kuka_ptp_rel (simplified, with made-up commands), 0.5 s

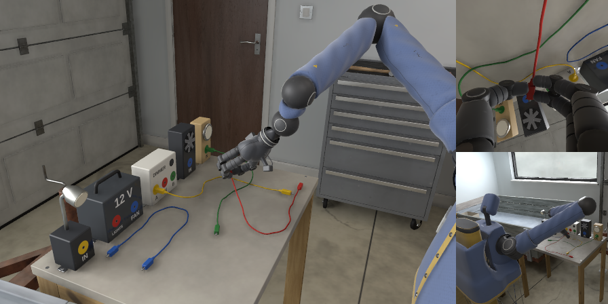R joints 129 42 -124 132 -61 -24 112, 748 -196 93, 66 4 -75, 34 88 34, 6, tips 0 -17 158, 15 10 159, -15 13 160. Torso joints 473. Base. Camera 254 780 667, 41 -81 -42, -89 -46 2

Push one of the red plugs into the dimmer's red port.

PTP_REL {A1 -6.67, A2 -6.19, A3 2.69, A4 -25.17, A5 6.65, A6 38.36, A7 -35.46}
GRIP(0.0)
